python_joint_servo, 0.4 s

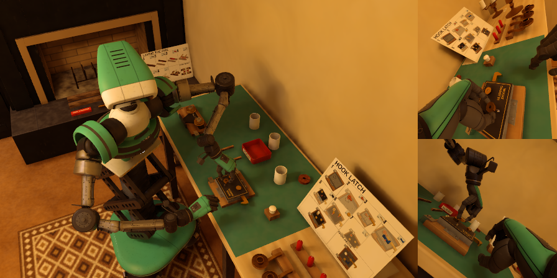R joints 45 47 -56 99 139 -28 -86, 509 -8 77, 25 68 -68, 23 65 73, 20, tips 15 22 124, 15 71 125, 6 43 74, -10 40 66, -21 40 59. L joints 106 51 -110 127 49 -79 98, 468 142 80, -1 0 -100, -97 -25 1, 10, tips 15 -29 124, 15 -65 126, 7 -44 65, -10 -42 59, -21 -41 53. Torso joints 230. Base. Camera 1132 -800 1389, -46 57 -68, 79 61 -3
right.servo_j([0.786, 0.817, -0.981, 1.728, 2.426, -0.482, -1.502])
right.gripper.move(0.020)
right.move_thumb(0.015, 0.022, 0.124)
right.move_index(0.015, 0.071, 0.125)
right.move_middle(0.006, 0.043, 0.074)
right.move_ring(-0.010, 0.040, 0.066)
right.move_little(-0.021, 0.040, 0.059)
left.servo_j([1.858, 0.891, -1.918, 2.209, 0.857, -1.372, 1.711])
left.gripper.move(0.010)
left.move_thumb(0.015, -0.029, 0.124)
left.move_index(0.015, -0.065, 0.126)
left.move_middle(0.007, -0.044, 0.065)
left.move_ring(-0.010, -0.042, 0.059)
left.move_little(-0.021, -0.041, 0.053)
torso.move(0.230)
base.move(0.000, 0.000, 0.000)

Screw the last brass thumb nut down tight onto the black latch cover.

right.move_thumb(0.015, 0.023, 0.124)
right.move_index(0.015, 0.072, 0.125)
right.move_middle(0.006, 0.043, 0.073)
right.move_little(-0.022, 0.040, 0.059)
left.servo_j([1.843, 0.879, -1.923, 2.214, 0.838, -1.376, 1.733])
left.gripper.move(0.000)
left.move_thumb(0.016, -0.034, 0.123)
left.move_index(0.016, -0.059, 0.124)
left.move_middle(0.007, -0.044, 0.066)
